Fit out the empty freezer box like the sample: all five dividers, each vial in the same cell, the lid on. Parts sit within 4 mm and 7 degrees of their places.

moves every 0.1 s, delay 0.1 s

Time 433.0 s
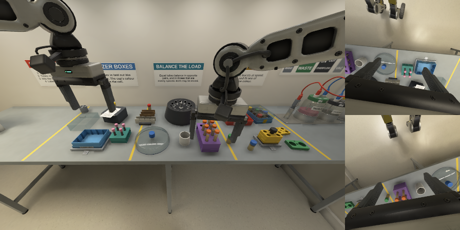C533 R533565312500600500401500512110e590490272 L443546325500600500401500512110e398493269

hold
B500500502
B500500508
B500500517
B500500526
R499500500 L499500500 B500500534
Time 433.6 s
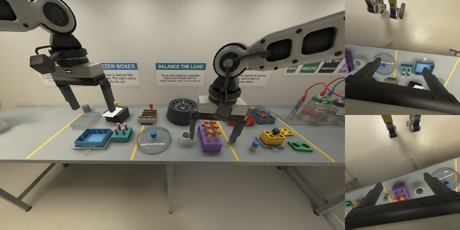C533 R533565312500600500401500512110e590490272 L443546325500600500401500512110e397493269

B500500542
B500500549
L499500499 B500500556
B500500562
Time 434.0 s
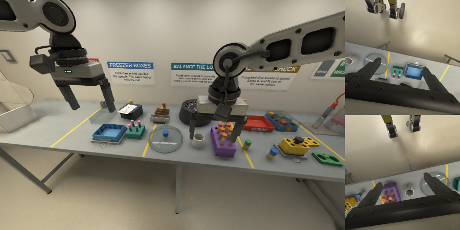C533 R533565312500600500401500512110e590490272 L443546325500600500401500512110e397493269

R499500500 B500500568
B500500573
B500500577
B500500580
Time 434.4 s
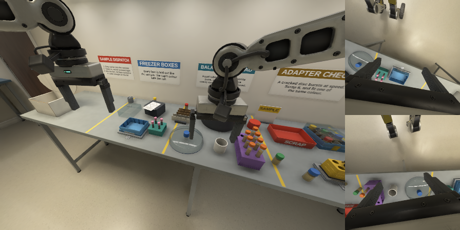C533 R533565312500600500401500512110e590490272 L443546325500600500401500512110e397493269

B500500582
L499500500 B500500583
B500500584
B500500584
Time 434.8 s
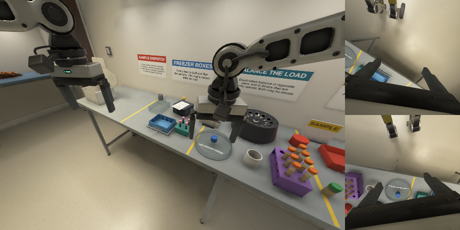C533 R533565312500600500401500512110e590490272 L443546325500600500401500512110e397493269

B500500583
B500500580
B500500577
B500500574
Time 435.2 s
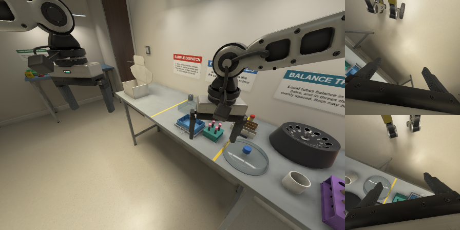C533 R533565312500600500401500512110e590490272 L443546325500600500401500512110e397493269

L501500500 B500500569
B500500564
B500500557
B500500551
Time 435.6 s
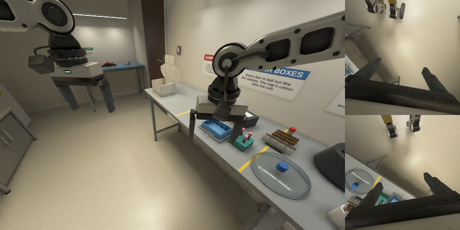C533 R533565312500600500401500512110e589490274 L443546325500600500401500512110e396493267

R501500500 B500500543
B500500536
L501500500 B500500528
B500500519
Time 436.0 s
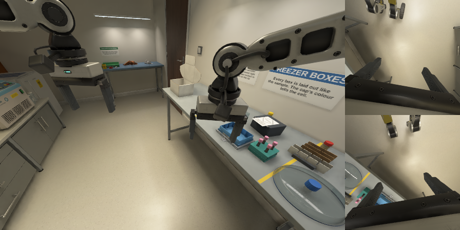C533 R533565312500600500401500512110e590490272 L443546325500600500401500512110e397493269

B500500510
R501500500 L501500501 B503500503
B511500500
B525500500
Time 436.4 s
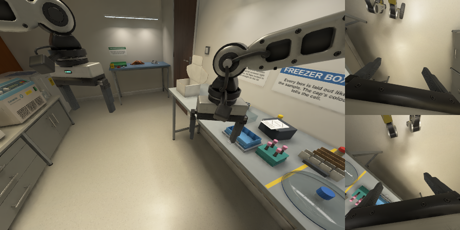C533 R533565313500600500401500512110e590490274 L443546325500600500401500512110e398493271

B539500500
B550500500
B557500500
B562500501
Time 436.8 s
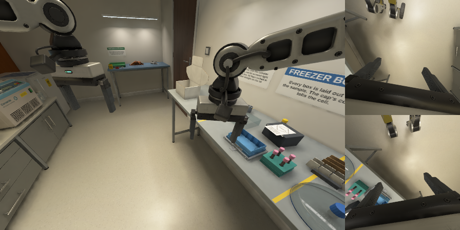C533 R533565312500600500401500512110e591490276 L443546325500600500401500512110e398493272

R500500500 L500500500 B563500501
B560500500
B554500500
B545500500
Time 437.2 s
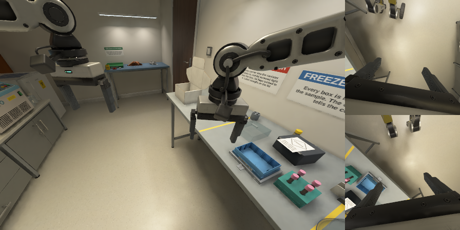C533 R533565312500600500401500512110e590490275 L443546325500600500401500512110e398493271

B534500500
B520500500
B508500499
B504500492
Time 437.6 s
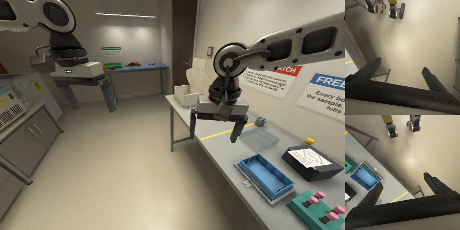C533 R533565312500600499401500512110e590490272 L443546325500600500401500512110e397493268

B509500480
B518500467
L502501503 B525499455
R501501501 B531498445
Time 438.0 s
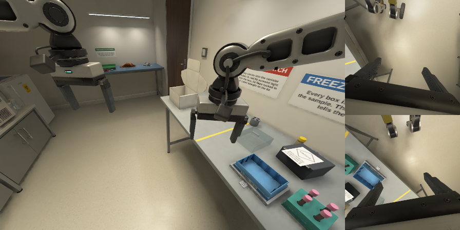C533 R533565312500600500401500512110e592490272 L443546325500600500401500512110e399493273

B535498437
R502500500 L501500501 B539498430
B542497425
B543497422
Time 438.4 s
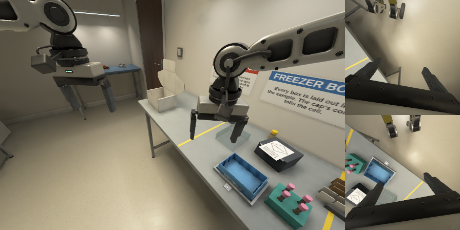C533 R534565312500600500401500512110e591490272 L444546325500600500401500512110e398493269

B542497422
B541497424
B539497428
B536498434
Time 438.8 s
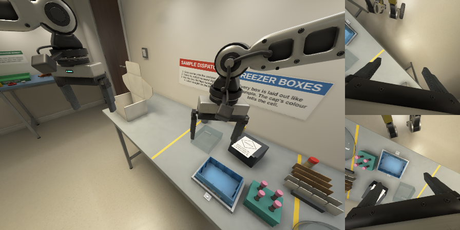C533 R534565312500600500401500512110e591490272 L444546325500600500401500512110e398493269

B532498442
B526499452
B520499463
R499500499 B513500475
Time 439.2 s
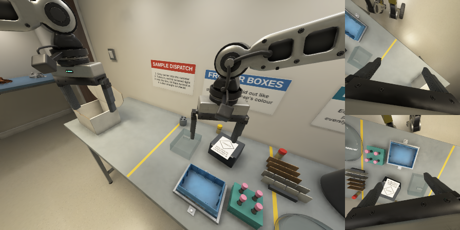C533 R534565312500600500401500512110e591490272 L444546325500600500401500512110e398493269

L499500498 B506500488
R498500500 L498500498
hold
hold
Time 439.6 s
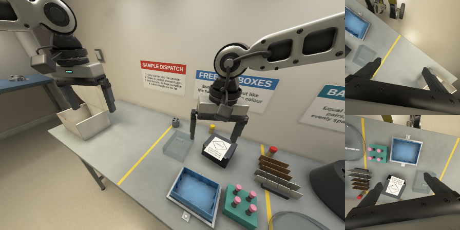C533 R533565312500600500401500512110e590490272 L443546325500600500401500512110e398493269

hold
hold
hold
R509504499500507500494
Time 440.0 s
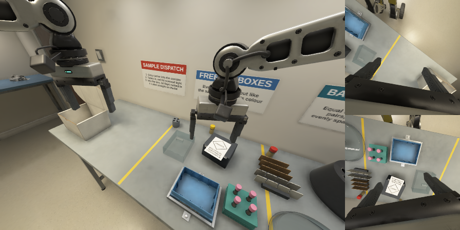C533 R533565312500600500401500512110e590490272 L443546325500600500401500512110e398493269

R519509499500515500484
R528513499500523500500
R533515499500527500470
R536517498500529500500e530517491
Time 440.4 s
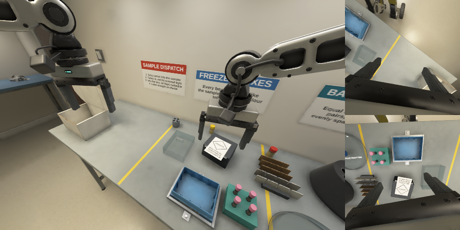C533 R544570312500600500409500541110e597491269 L443546325500600500401500512110e398493269

R536517498500529500460e535527492
R537518498500529500469e533528490
R536517498500530500480e529525487
R536517498500530500500e527526486
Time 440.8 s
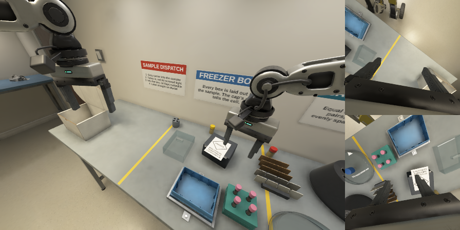C533 R559577311500600500435500576050e611503264 L443546325500600500401500512110e397493269

R536517498500529500488e525526485
R536517498500529500500e522525484
R536517499500530499490e520524483
R536517499500530499500e517521483
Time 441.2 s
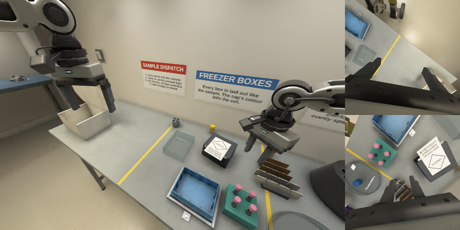C533 R575584311500600500474500596028e621513257 L443546325500600500401500512110e397493269

R536517498500529500495e516520481
R536517498500529500500e514519481
R537517498500529500500
R536517499500529500500
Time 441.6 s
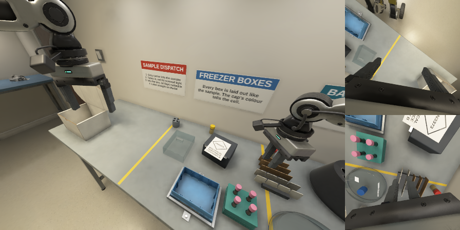C533 R591592310500600500517500599023e627521249 L443546325500600500401500512110e398493269

R534518499500528500500e508516486
R528521499500523499500
R521523499500517499500
R511521499500509500500
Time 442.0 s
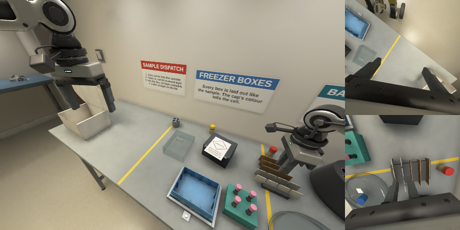C533 R603600309500600500549500587023e629527245 L443546325500600500401500512110e398493269

R504517499500503500500
R501511500
R500506501
hold
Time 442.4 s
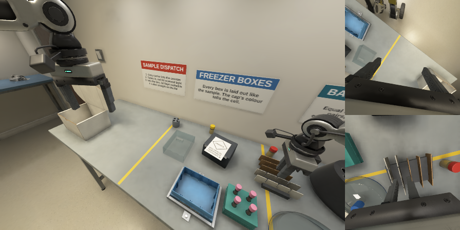C533 R604605309500600500552500585023e630528245 L443546325500600500401500512110e398493269

R500501500500500500500
hold
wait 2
R499508497
R499517495
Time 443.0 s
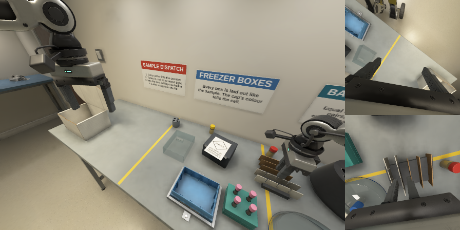C533 R604607309500600500552500585023e630529246 L443546325500600500401500512110e398493269

R499519496e501510500
R500516499e500509502
R500510500e500504501
R500505500500500500477e500503501
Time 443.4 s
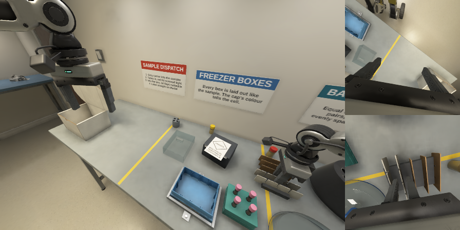C533 R604614308500600500552500585023e629532246 L443546325500600500401500512110e398493269

Re500501500
hold
hold
R500498500
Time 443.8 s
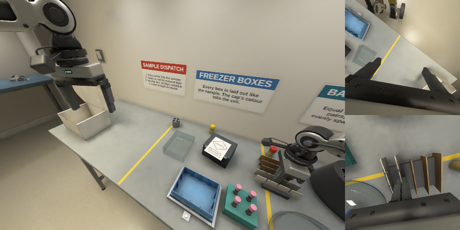C533 R604614308500600500552500585001e630532246 L443546325500600500401500512110e398493269

R500488500
R499476500
R499465500
R497459500
